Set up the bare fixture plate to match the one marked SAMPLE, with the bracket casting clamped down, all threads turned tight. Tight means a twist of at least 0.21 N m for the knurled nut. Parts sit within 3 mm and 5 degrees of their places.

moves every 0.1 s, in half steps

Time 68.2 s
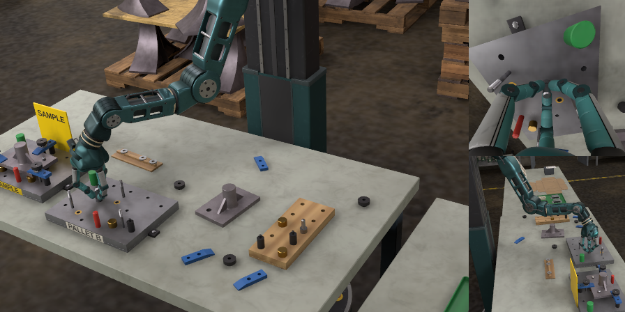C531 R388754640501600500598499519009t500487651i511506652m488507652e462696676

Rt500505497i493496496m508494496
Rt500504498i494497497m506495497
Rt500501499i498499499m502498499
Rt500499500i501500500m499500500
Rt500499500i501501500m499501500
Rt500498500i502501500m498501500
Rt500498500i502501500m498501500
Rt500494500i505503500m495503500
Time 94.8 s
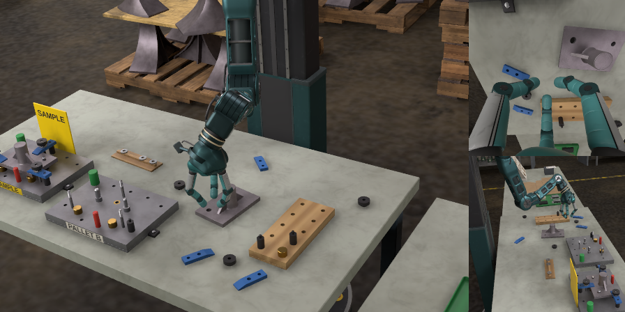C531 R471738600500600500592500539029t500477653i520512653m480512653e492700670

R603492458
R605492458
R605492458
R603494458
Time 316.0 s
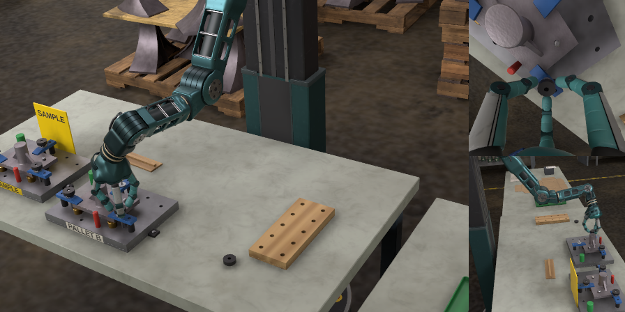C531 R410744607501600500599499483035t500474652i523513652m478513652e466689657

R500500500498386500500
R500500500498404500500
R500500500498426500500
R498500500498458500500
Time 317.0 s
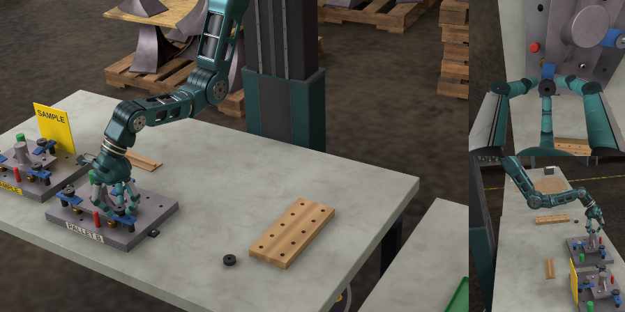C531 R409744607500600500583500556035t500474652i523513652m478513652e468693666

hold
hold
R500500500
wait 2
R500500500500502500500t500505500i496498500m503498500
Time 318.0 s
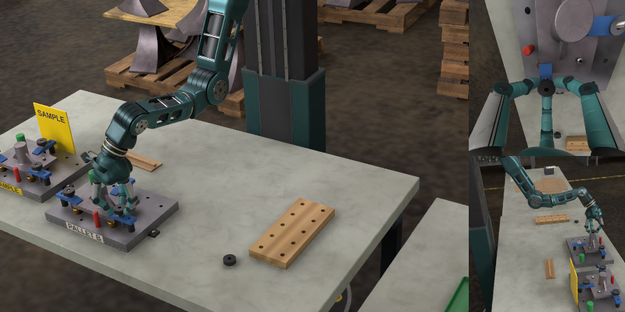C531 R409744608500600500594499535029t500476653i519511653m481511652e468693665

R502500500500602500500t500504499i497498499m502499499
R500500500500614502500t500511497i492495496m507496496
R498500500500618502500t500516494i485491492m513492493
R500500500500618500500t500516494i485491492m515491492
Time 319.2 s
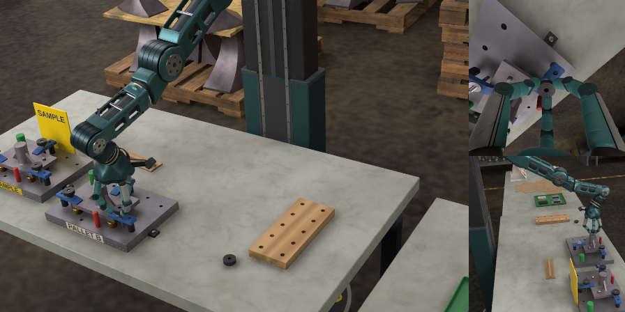C531 R409745607497600497448496414025t500479652i518510652m481511652e444661639

R500500502496618499500
R500500502499618494500
R500500502500618492500
R500500502501618494500
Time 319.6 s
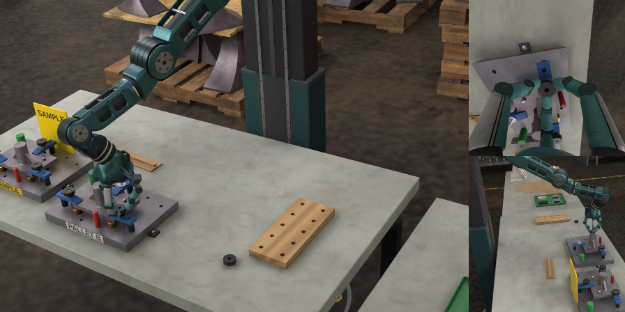C531 R409745607499600500402499481025t500479652i518510652m482511652e439661644

R500500502501618496500
R502500502500618498500
R502500502500618500500
R502500502498618502500
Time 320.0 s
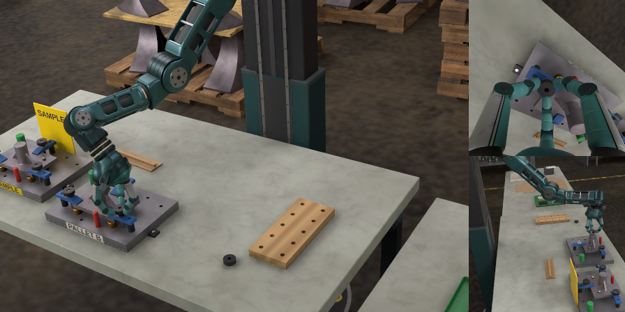C531 R409745608500600501420500559025t500479652i518510652m482511652e445677656

R502500502498618502500
R504500501498620502500
R504500501498620502500
R504500501498620502500
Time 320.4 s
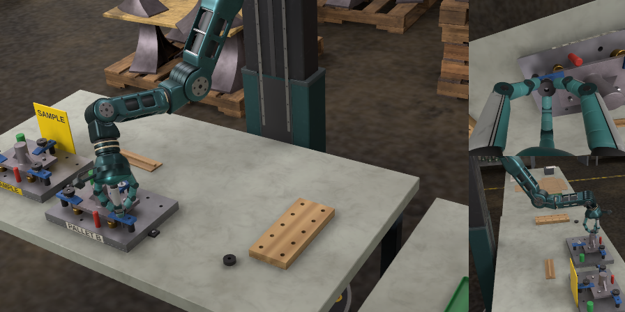C531 R409745608501600501491499600025t500479652i518510652m482510652e457689665

R502500502500614502500
R502498500500598502500
R502498500499574504500
R502498500499542504500
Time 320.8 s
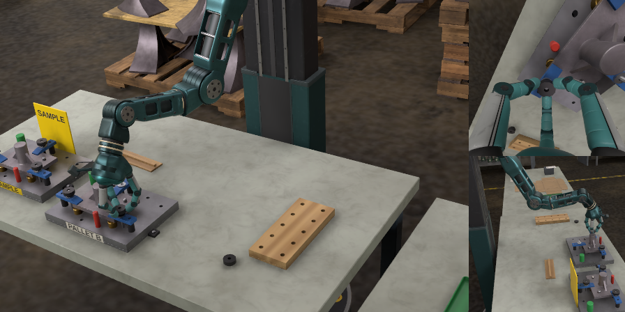C531 R409745608502600500547499588025t500478652i518510652m482510652e465693668

hold
hold
R502498500500500502500
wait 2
R502498500500498502500t500510496i488493494m511494495
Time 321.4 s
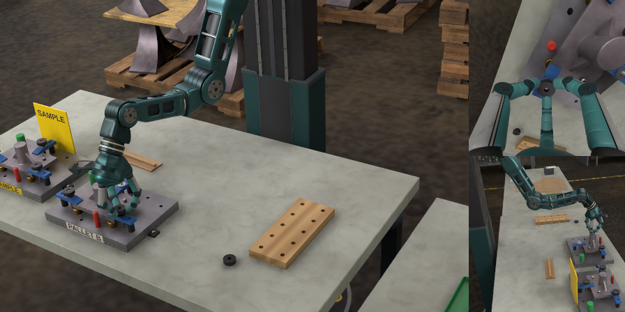C531 R409745608501600500553500585025t500478652i518510652m482510652e466693668

R502498500500492502500t500503499i496497499m504498499
R502498500500476502500t500499500i501500500m499500500
R502500500500454502500t500499500m499501500
R502500500500422502500t500499499i501501499m498501499
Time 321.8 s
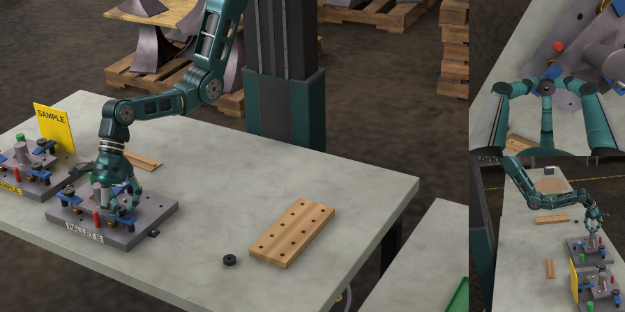C531 R410745608500600501533499594030t500476653i520512653m481511652e465693668

R500500500500398500500t500498500i501501500m498501500
R498500498500384500500t500498499i501501499m498501500
R498500498500382498500
R498500498498382498500
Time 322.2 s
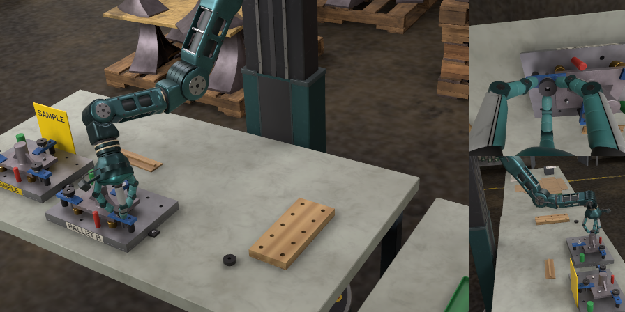C531 R410745608500600501454499589034t500474652i522513652m479512652e456687664

R498498500498382498500
R500498500500382500500
R500498498500382500500
R500498498500382500500m499501500
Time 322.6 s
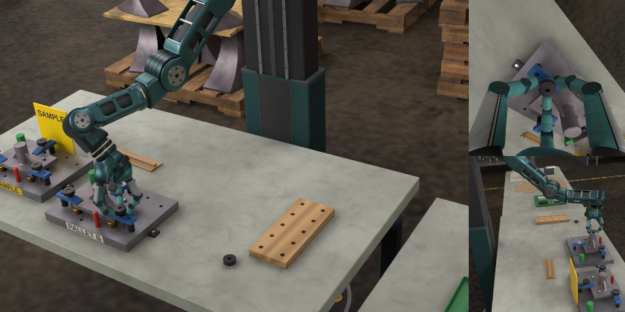C531 R409745608499600500403499526034t500473652i522513652m479512652e444675655

R500498500500382502500i501500501
R502500500499382504500
R504500501497382507500t500500501m499501501
R504498501499382506500
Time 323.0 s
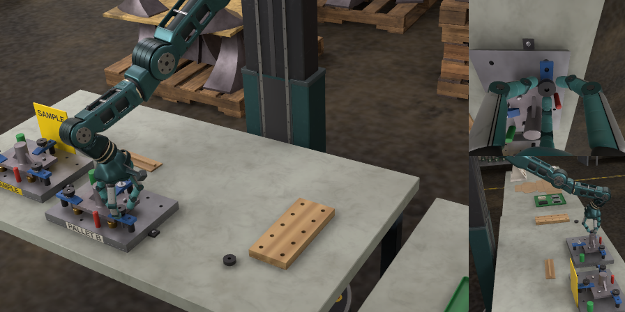C531 R409745608497600497416496446036t500473652i523513653m477513652e440662644

R504500501503382505500
R500498498504382501500
R500502498508382498500
R499502496508382498500
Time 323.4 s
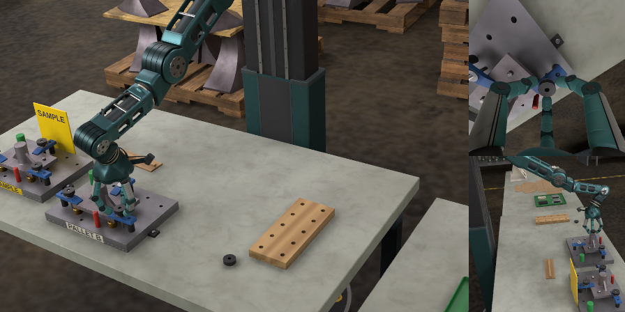C531 R409744608499600498484498401036t500473653i523513653m477513653e446663639

R500502498506382499500
R502500500502382500500
R502500502500382502500
R503502503500382502500
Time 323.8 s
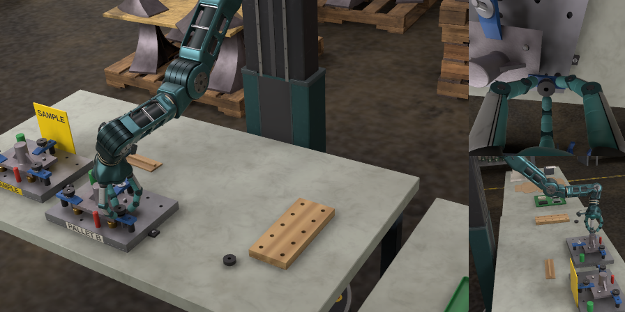C531 R410744608500600500562500422036t500473653i523513653m477513653e457678645

R500502502500382500500
R500502502500382500500
R500500502498382500500
R500500502498382500500
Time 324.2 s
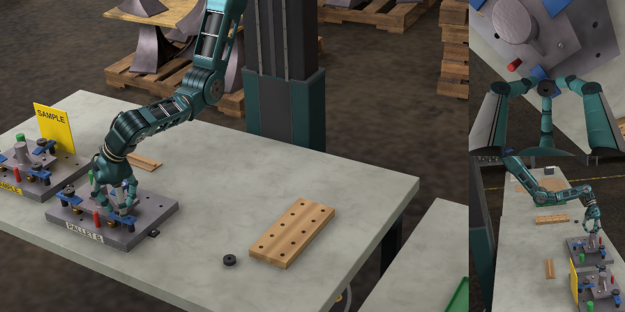C531 R410744608501600501600499494036t500473653i523513653m477513653e466689657

R500500500498386500500
R500500500498404500500
R500500500498428500500
R498500500498458500500
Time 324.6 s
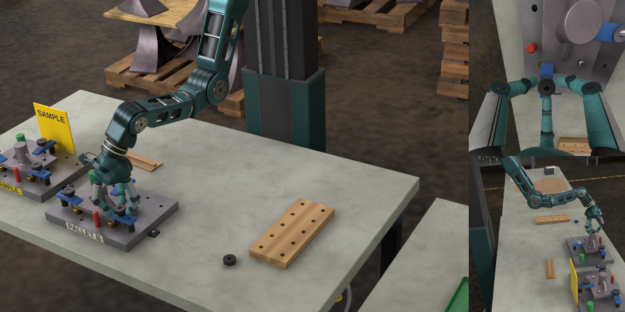C531 R410744608500600500585500553036t500473653i523513653m477513653e468693665

hold
hold
hold
R502500500500502500500t500506500i495497500m505497500
R502502500500508500500
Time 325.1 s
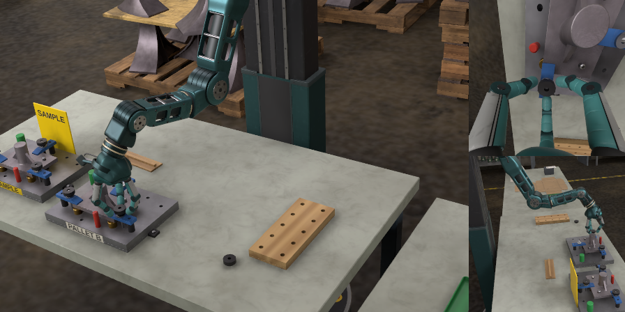C531 R409744608500600500583500556034t500475653i522513653m478513653e468693666

R500502500500524500500t500506500m505497500
R500500502502546500500t500501500i499500500m505497500
R502500502502576500500t500506497i493496497m506497497
R502502500502602500500t500510495i488493494m511494494
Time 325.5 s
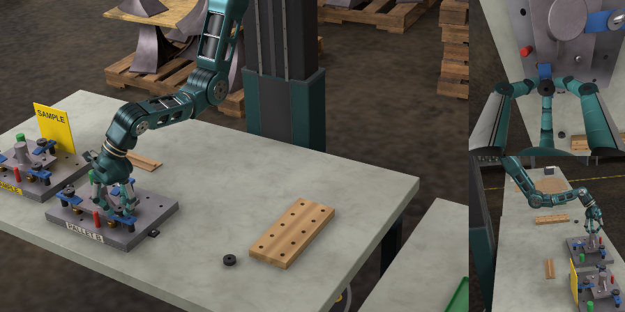C531 R410744608500600500596500527028t500477654i519511653m482511653e468692663

R500502500500616500500t500513494i487492493m512493493
R500500500500618500500t500514494i487492493m513492493
R500498500500618502500t500515494i486491493m515491492
R500498500502618502500i485491492
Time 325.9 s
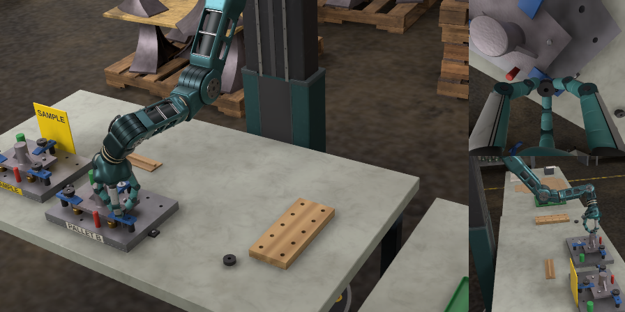C531 R410745608500600500585500448025t500478653i518510652m482510652e463685652

R500498500502618500500m516490491
R500498500500618500500m516490492
R500498502498618500500
R500498502496618501500
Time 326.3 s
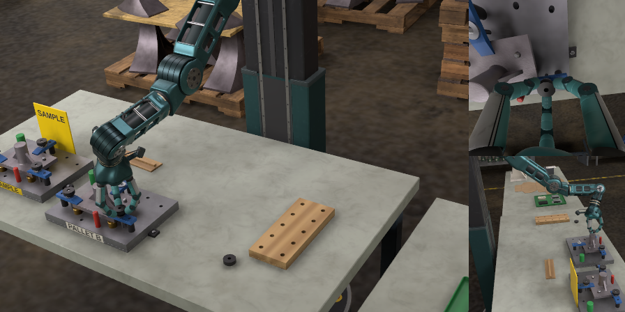C531 R409745607499600499519500402025t500478653i518510652m482510652e453671641

R501498504494618501500
R503498503492618502500
R503500503494618499500
R502500502495618497500
